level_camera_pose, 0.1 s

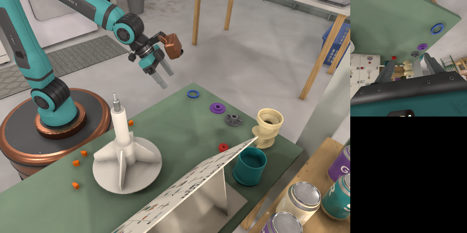R -20 555 782, 58 80 -17, 26 1 96, 78. Base. Camera 724, 1 69 72, 100 -2 0
R495639445558580483526501596078 B500500500

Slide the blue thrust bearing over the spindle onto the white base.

R504651460561579489518500598078
